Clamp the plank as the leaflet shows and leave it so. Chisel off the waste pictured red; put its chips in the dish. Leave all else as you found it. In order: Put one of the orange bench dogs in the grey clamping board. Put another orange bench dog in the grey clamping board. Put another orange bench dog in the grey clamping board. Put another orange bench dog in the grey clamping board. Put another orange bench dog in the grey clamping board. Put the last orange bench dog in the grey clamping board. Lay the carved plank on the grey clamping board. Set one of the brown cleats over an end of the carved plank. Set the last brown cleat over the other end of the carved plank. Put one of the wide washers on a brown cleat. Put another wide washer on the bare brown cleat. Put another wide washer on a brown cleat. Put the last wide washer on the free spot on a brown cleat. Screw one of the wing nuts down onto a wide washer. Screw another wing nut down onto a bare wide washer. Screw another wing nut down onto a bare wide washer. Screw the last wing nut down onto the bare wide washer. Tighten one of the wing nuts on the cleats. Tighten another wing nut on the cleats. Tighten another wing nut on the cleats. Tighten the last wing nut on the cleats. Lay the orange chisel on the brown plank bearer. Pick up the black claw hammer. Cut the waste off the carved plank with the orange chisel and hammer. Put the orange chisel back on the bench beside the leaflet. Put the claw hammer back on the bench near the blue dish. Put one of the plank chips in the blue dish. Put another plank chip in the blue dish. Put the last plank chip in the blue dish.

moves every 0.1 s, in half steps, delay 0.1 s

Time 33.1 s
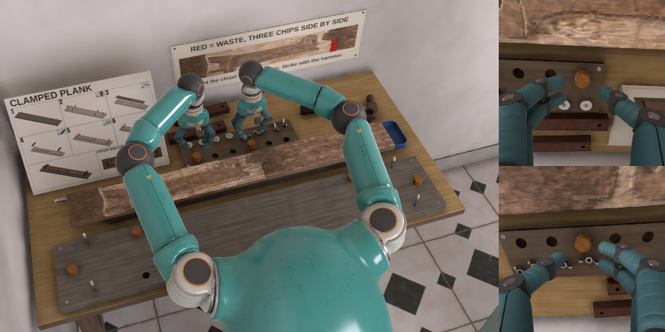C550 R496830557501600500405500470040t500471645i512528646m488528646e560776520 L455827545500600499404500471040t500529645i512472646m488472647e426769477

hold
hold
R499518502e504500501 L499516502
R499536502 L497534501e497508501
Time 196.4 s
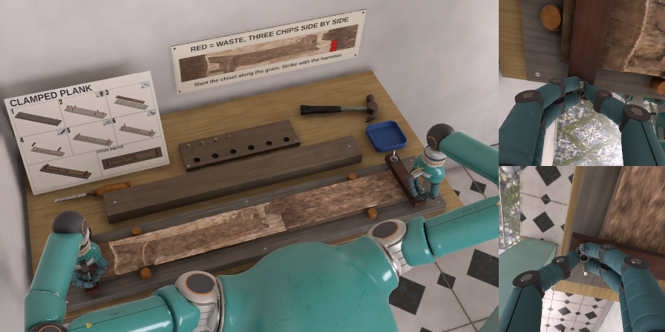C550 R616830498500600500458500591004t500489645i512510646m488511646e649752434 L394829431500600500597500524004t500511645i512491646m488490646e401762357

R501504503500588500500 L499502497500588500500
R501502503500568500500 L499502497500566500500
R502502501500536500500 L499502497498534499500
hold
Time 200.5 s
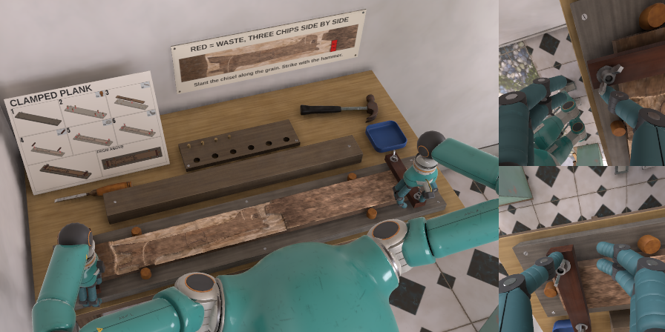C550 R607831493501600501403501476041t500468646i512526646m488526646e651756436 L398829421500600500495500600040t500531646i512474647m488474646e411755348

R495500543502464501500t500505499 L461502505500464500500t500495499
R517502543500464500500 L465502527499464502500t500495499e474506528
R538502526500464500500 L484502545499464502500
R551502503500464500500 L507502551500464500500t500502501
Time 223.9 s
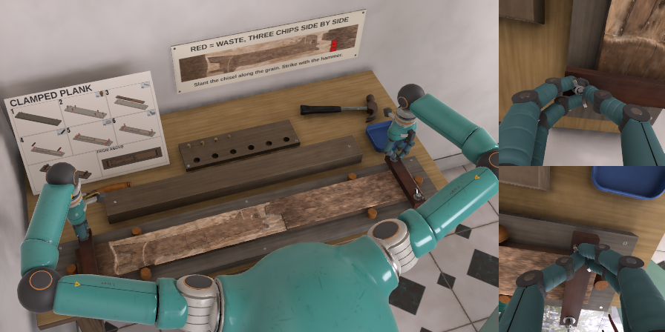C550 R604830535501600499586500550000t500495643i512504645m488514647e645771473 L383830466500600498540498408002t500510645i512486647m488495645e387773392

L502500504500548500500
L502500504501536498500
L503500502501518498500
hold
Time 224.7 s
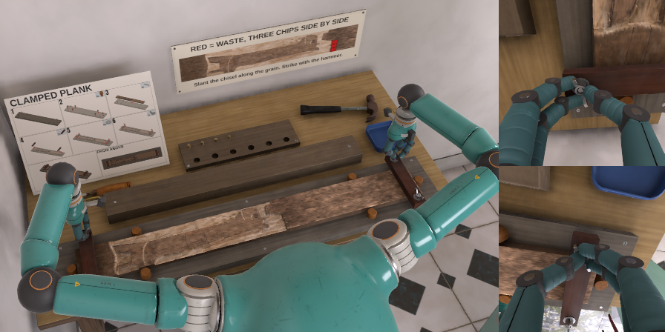C550 R604830535500600499585500553000t500495643i512504645m488513647e645772473 L383830466500600498522498402002t500510645i512486647m488495645e387773393

R505504496498446499500 L503500502502452501500
R505504496498446499500t500517490i500492497m500478489 L502500504502454501500t500479489i500525487m500507497
R506504495499464497500t500506497i500496498m500494497 L501500503500470500500t500493497i500509497m500504499
R508504496499486497500t500499500i500498499m500503501 Lt500501500i500499500m500501500
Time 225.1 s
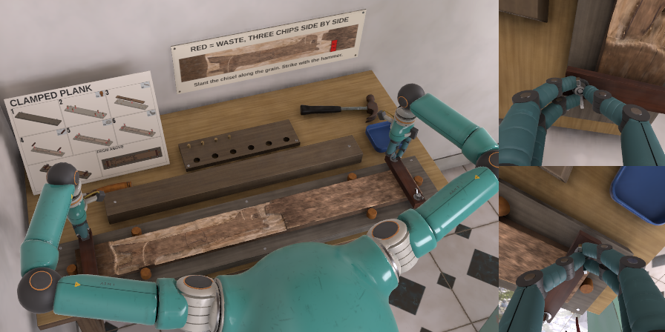C550 R604830535500600499560501580000t500495643i512508647m488509646e645772473 L383830466500600499551499414003t500510645i512487647m488492645e387773392

Rt500498500i500499499m500505501 L501502503t500502500i500497500m500500499
Rt500496500i500500499m500506501 Lt500503499i500494500m500499499
Rt500495500i500502499m500506500 Lt500503499i500493500m500497499
Rt500486502i500511499m500508499 Lt500508499i500493500m500489500
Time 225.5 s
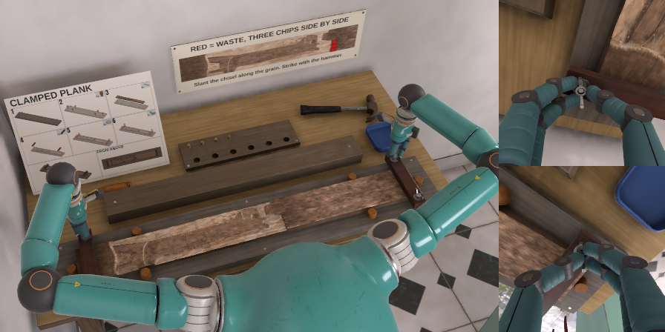C550 R604830535501600499557500582001t500493642i512509646m488514647e645771472 L383830466500600499553499415009t500514645i512485647m488491645e387773393

Rt500483504i500513500m500505500 Lt500508500i500496500m500487501
Rt500482504i500509501m500503500 Lt500505500m500491501
Rt500494502 Lt500501501m500497501
R500498500t500501501 L500498500
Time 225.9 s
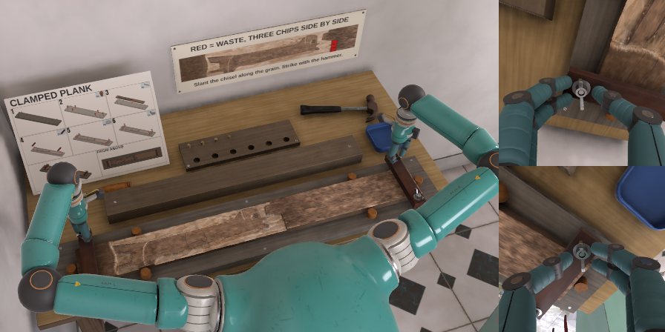C550 R605831534501600499557500582027t500476646i512520646m488520647e645771472 L383830467500600499553499415024t500521645i512480647m488480646e387773393

R500486500t500504500i500499500 L500486500
R498474499 L500472500
R498468499 L500468500
R500472500 L500472500
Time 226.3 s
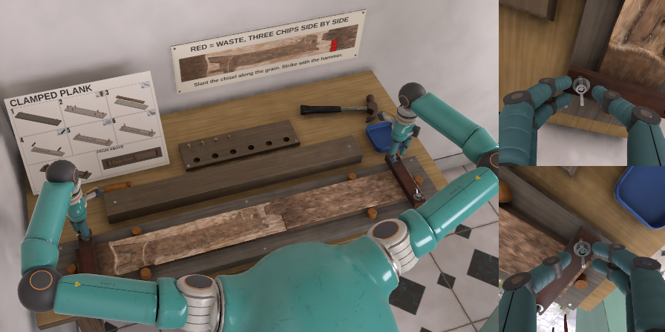C550 R604827534501600499557500582024t500479646i512520647m488520647e645771472 L383826467500600499553499415024t500521646i512480647m488480646e387773393

R500484500 L500484500
hold
hold
hold
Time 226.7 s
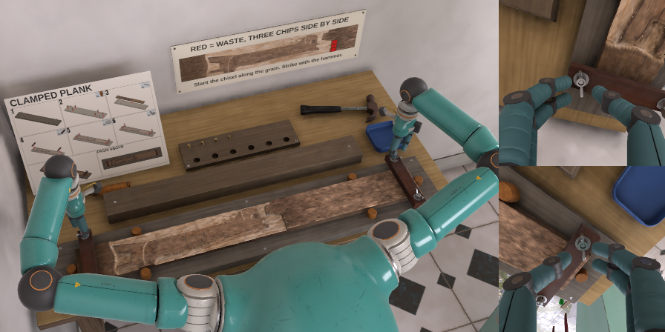C550 R604824534501600499557500582024t500479646i512520647m488520647e645771472 L383823467500600499553499415024t500521646i512480647m488480646e387772393

L500500500500484500500
L500502500500464500500
L500502500499446502500
L499502502501434503500
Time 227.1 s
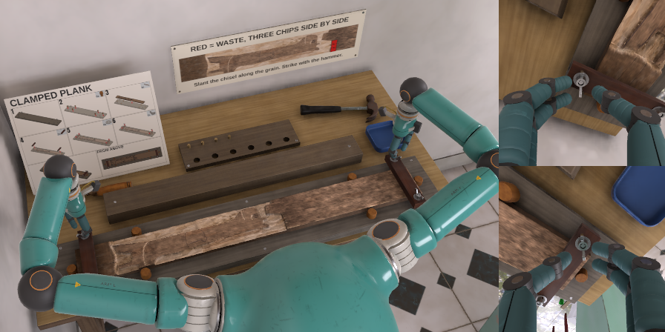C550 R604824534501600499557500582024t500479646i512520647m488520647e645771472 L383823467501600498572498430024t500521646i512480647m488480646e387773393

L499502502502428501500
L500500500502426501500
L500500500500426500500
L500502500500424500500
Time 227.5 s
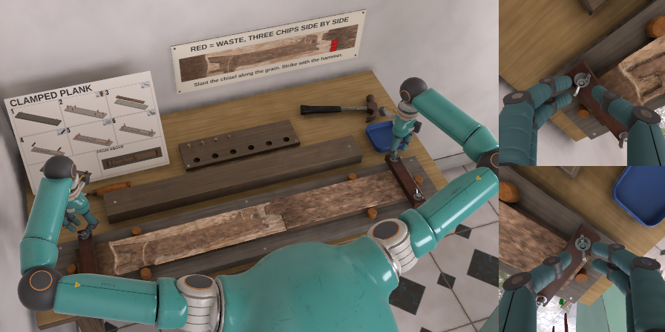C550 R604824534501600499557500582024t500479646i512520647m488520647e645771472 L383824467501600499597499478024t500521646i512480647m488480646e387773393

L500502500500426500500
L500502500501426503500e503490499
L500502500501424503500
L500500500502424501500
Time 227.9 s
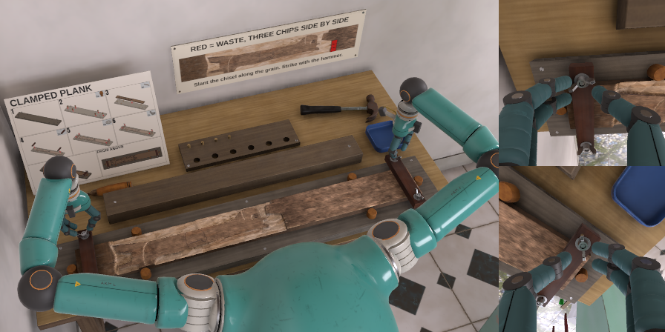C550 R604824534501600499557500582024t500479646i512520647m488520647e645771472 L383824467501600500594500533024t500521646i512480647m488480646e388771393

L498502499500426500500
L500502500500426500500
L500502500500426500500
L500500500502424501500
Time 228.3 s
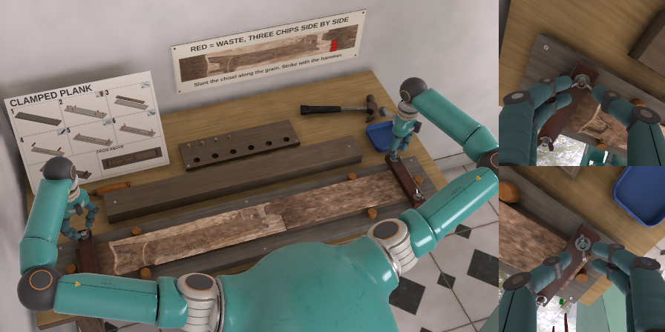C550 R604824534501600499557500582024t500479646i512520647m488520647e645771472 L383824467501600500563499578024t500521646i512480647m488480646e388772392

L500500500502424501500
L500502500499426502500
L500502500499426502500
L502502501502426501500
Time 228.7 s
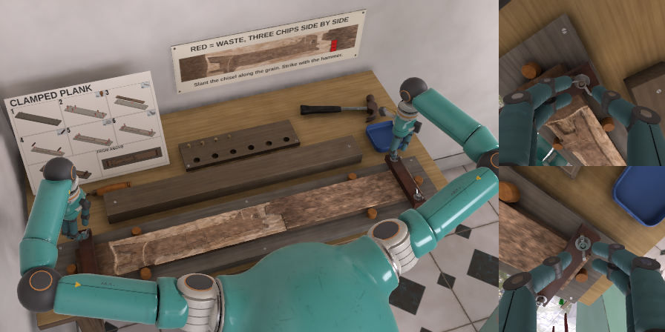C550 R604824534501600499557500582024t500479646i512520647m488520647e645771472 L383825467501600500511500599024t500521646i512480647m488480646e388772392

L500502500502426501500
L500502500500426500500
L499502502500430500500
L500502500502438501500
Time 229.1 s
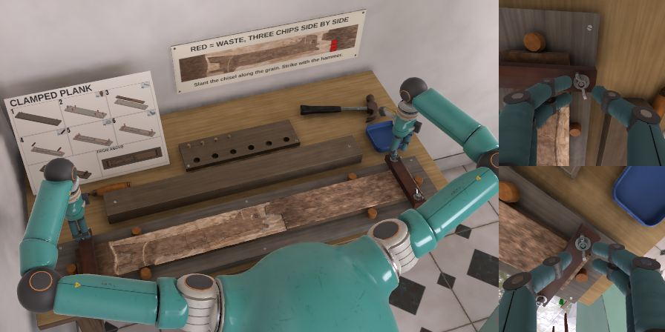C550 R604824534501600499557500582024t500479646i512520647m488520647e645771472 L383825467500600501458499591024t500521646i512480647m488480646e388772392

L500508500502456501500
L500514500500476500500
L500522500
L500526500t500495500i500504500m500503500
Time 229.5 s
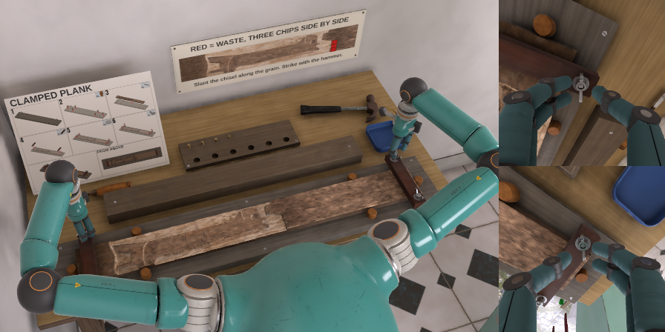C550 R604824534501600499557500582024t500479646i512520647m488520647e645771472 L383828467500600501439499579024t500521646i512480647m488480646e388772392

L500516500500500500500i500505500m500504500
Lt500494500m500504500
Lt500494500i500505500m500504500
L500500500t500495500i500505500m500504500
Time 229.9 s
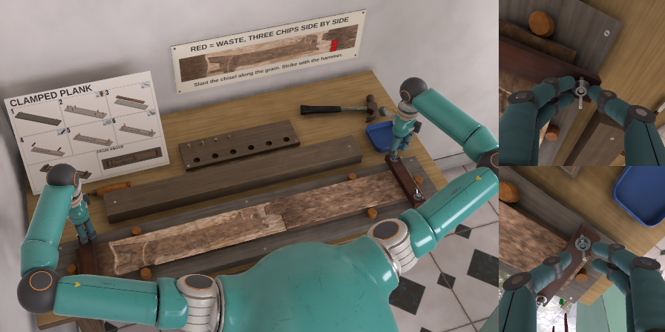C550 R604824534501600499557500582024t500479646i512520647m488520647e645771472 L383830467500600501439499579013t500514646i512485647m488484646e387772392

Lt500494500i500505500m500504500
Lt500500499i500505500m500504500
Li500501500m500504500
Lm500501500
Lt500486495i500509496m500507497
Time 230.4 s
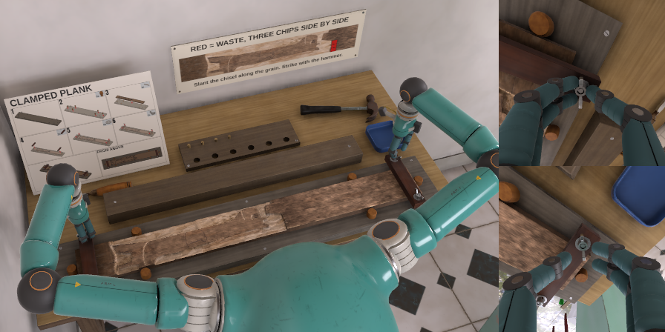C550 R604824534501600499557500582024t500479646i512520647m488520647e645771472 L383830467500600501439499579009t500514646i512488647m488489647e387772392

Lt500477490i500516493m500513494
Lt500476489i500517492m500515493
Li500518492
Lt500477488i500520491m500517492
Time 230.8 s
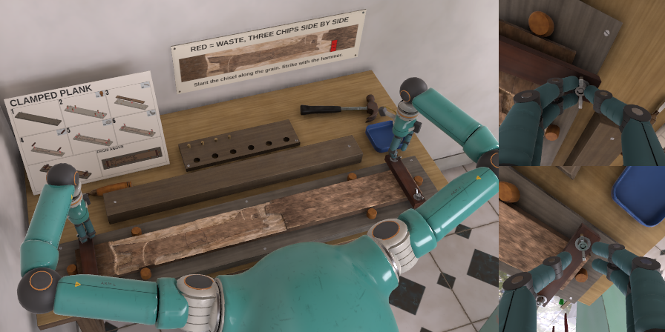C550 R604824534501600499557500582024t500479646i512520647m488520647e645771472 L383830467500600501439499580006t500511645i512488647m488488647e387772392

Lt500475486i500522489m500519490
Lt500472484i500524488m500521489
Lt500471482i500525486m500522488
L500500500500504500500
L500500500500524500500i500525487
L500500500502546501500
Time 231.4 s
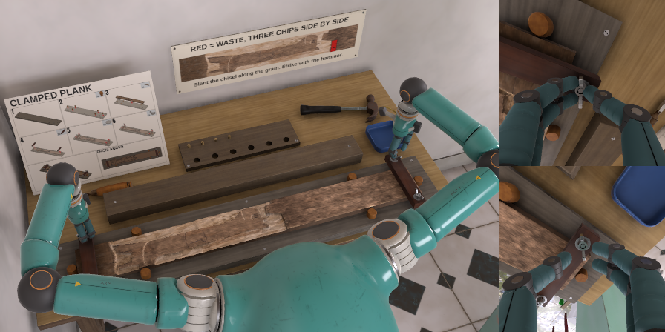C550 R604824534501600499557500582024t500479646i512520647m488520647e645771472 L383830467500600500446500584005t500510645i512488647m488489646e387773392

L499500497502556501500
L501500498502558501500t500472483m500515493
L501500498500558500500
L498500499500560500500i500528486m500511495
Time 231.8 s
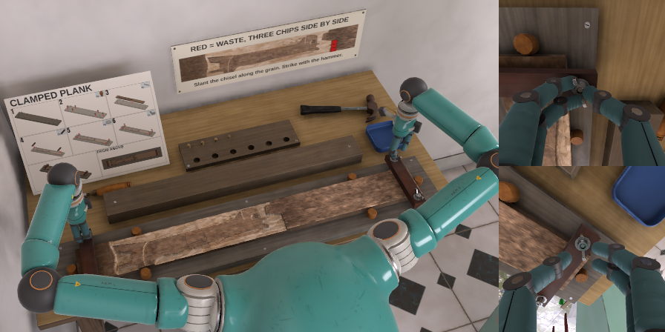C550 R604824534501600499557500582024t500479646i512520647m488520647e645771472 L383830467500600501485499599002t500510644i512486647m488496644e387773392

L498500499500560500500
L497500498500558500500
L494502498500544500500t500474484i500532483m500508496
L494502498502530501500
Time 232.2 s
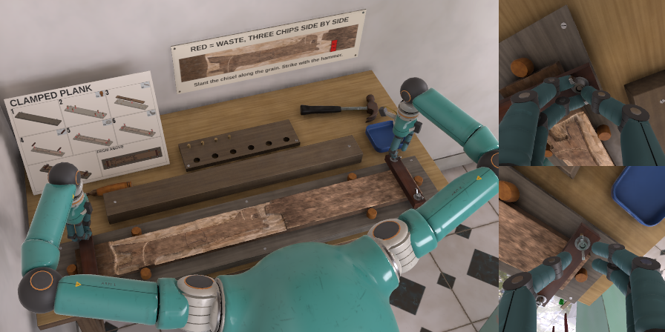C550 R605824534501600499557500582024t500479646i512520647m488520647e645771472 L384830467501600501523499597000t500508644i512484648m488497643e387773392

L494502498501522503500
L494502498499522502500
L494502498500522500500m500506497
L494502498502522501500
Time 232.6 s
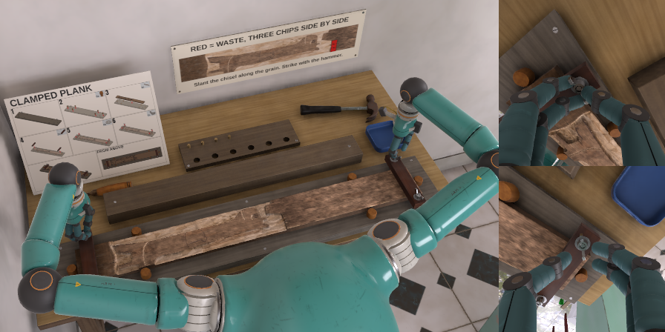C550 R605824534501600499557500582024t500479646i512520647m488520647e645771472 L384830467500600501537499593001t500508644i512483648m488497643e387773392

L494502498501524503500
L493502500499524502500i500532484m500505497
L493502500500524500500
L493502500502524501500
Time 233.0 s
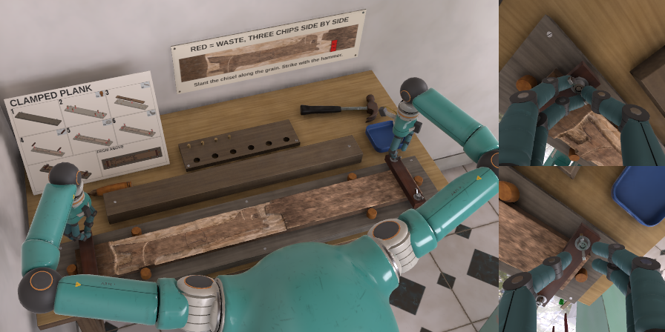C550 R605824534501600499557500582024t500479646i512520647m488520647e645771472 L384830467500600500550500587001t500508644i512482649m488497643e387773392

L498502499500498500500
Lm500504498
Li500537480
hold
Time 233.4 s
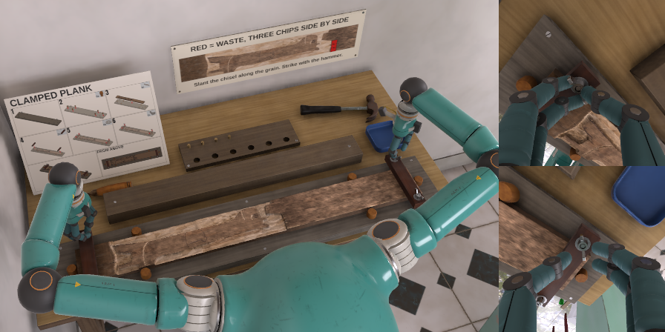C550 R604824534501600499557500582024t500479646i512520647m488520647e645771472 L384830467500600500548500588001t500508644i512483648m488496643e387773392

hold
L497500501500476500500
L497500501500450500500
L497502501502440501500
L498502499501442503500t500481490i500526487m500506498
